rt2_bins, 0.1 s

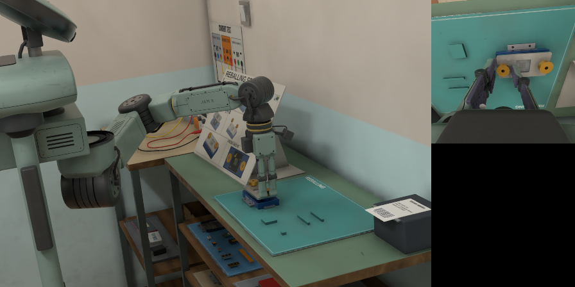R 656 52 59, 0 0 -100, 6 100 0, 32. Camera 111 -1446 638, 26 92 -27, 95 -30 -11

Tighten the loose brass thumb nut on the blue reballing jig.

0 128 128 128 128 128 173 186
